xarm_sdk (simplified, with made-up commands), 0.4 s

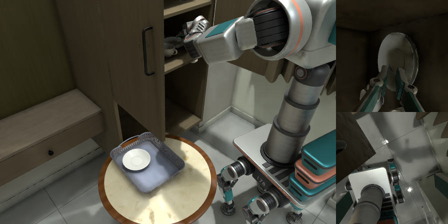R 330 -218 1110, 0 0 -100, 0 -100 0, 144. L 849 136 920, 82 0 -57, -57 0 -82, 15. Camera -497 954 1588, 68 -37 -63, -48 -88 0
right.set_servo_cartesian([329.7, -218.0, 1110.1, 180.0, 0.0, 0.0])
right.set_gripper_position(849)
left.set_servo_cartesian([849.4, 136.3, 920.3, -125.0, -0.1, -89.9])
left.set_gripper_position(88)

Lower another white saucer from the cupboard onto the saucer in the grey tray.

right.set_servo_cartesian([329.5, -217.9, 1110.1, 180.0, 0.1, 0.0])
right.set_gripper_position(850)
left.set_servo_cartesian([851.3, 137.6, 917.1, -125.0, -0.1, -89.9])
